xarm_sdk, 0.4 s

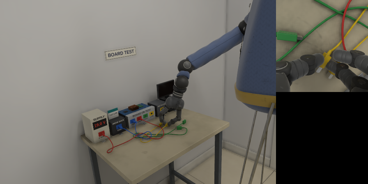R 640 -333 28, 28 19 -94, 70 63 33, 7, tips 0 -7 172, 15 27 160, -15 18 180. Base. Camera 53 648 585, 60 -74 -29, -79 -60 -10
arm.set_servo_cartesian([639.5, -333.5, 28.5, 160.5, 2.3, 131.5])
arm.set_gripper_position(41)
arm.move_thumb(0.0, -7.3, 171.7)
arm.move_index(15.2, 27.1, 160.0)
arm.move_middle(-15.2, 17.9, 180.4)
base.move(0.0, 0.0, 0.0)

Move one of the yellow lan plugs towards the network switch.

arm.set_servo_cartesian([634.4, -367.0, 45.2, 160.4, 2.3, 145.7])
arm.set_gripper_position(0)
arm.move_thumb(0.0, -3.7, 170.4)
arm.move_index(15.2, 27.4, 160.2)
arm.move_middle(-15.2, 5.7, 176.1)
